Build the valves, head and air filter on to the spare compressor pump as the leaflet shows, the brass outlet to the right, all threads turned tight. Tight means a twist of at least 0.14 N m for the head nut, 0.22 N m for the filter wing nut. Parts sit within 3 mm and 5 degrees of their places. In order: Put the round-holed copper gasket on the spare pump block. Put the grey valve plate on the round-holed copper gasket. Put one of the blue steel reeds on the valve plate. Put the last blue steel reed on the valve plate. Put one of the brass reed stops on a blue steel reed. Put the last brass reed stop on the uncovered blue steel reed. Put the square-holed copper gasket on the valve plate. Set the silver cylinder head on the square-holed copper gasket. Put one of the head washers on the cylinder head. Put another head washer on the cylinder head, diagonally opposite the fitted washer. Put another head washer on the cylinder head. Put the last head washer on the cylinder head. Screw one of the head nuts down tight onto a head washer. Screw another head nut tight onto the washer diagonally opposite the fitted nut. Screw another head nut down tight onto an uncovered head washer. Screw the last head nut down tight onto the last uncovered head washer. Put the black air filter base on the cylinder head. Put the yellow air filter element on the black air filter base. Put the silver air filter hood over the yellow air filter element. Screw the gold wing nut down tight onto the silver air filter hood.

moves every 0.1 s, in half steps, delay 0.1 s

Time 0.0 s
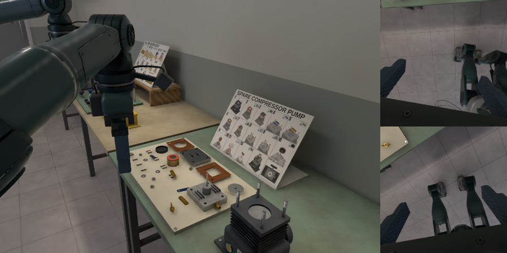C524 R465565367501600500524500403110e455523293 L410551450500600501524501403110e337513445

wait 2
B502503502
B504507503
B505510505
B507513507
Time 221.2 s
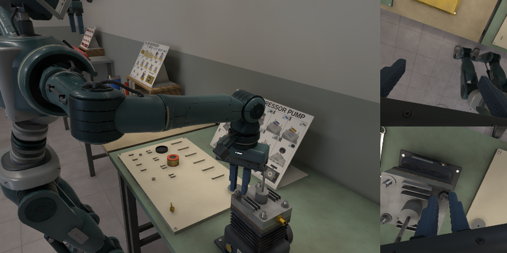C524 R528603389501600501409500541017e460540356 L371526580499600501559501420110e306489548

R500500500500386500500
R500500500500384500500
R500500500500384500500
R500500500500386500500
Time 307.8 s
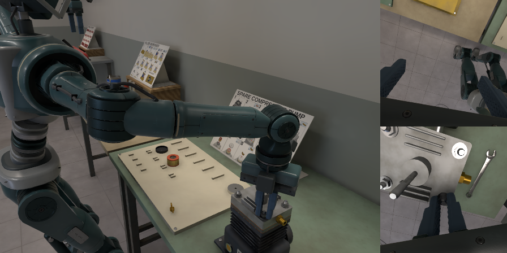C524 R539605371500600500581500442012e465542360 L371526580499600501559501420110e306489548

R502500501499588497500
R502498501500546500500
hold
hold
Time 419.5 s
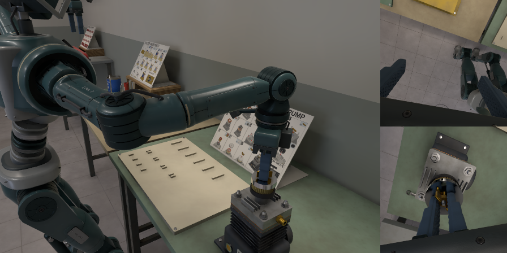C524 R541590384501600500543499590013e469546363 L371526580499600501559501420110e306489548

R501500503501552498500
R501500503500552500500
R501500503502548501500
R501500503503532499500
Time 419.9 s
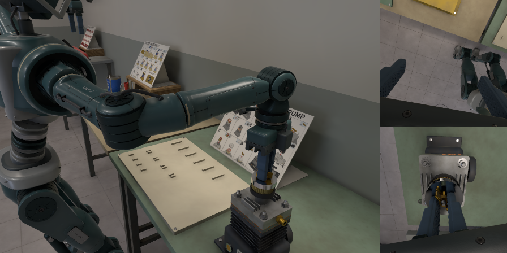C524 R541590384501600500574499567013e469546363 L371526580499600501559501420110e306489548

hold
hold
hold
R501500503500502500540
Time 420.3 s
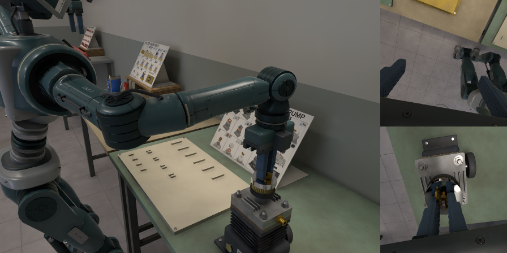C524 R541590384501600501582499557013e469546363 L371526580499600501559501420110e306489548

R501500503500502500540
R500500500500502500540
R500500500500502500536
hold
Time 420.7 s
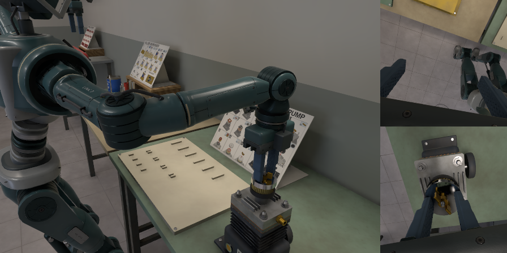C524 R541590384501600501582499557037e469546363 L371526580499600501559501420110e306489548

R500500500
hold
hold
R500488500
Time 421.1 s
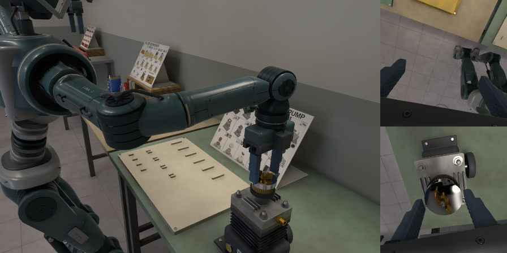C524 R541590384501600501582499557060e469546363 L371526580499600501559501420110e306489548

R500468500
R502442496
R501418489
R502418483
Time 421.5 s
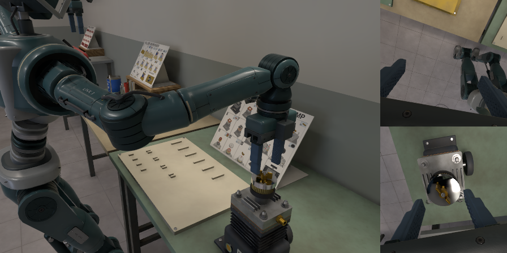C524 R541581384501600501582499557060e470547364 L371526580499600501559501420110e306489548

R501442480e516494513
R502464479e505482503
R501470476e499476497
R501472478e498474499 Le497496501
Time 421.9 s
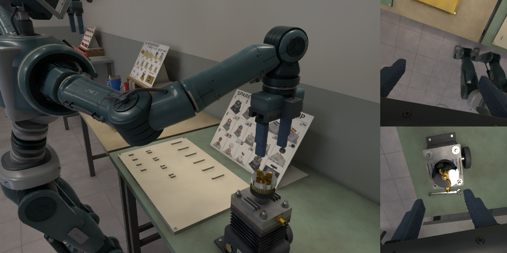C524 R542570380501600501582499557060e473546368 L371526580499600501559501420110e306489548

R502474479e498472499 Le499502502
R503474477e500474500 Le500506500
R501476480e501478503
R499486488e499486502
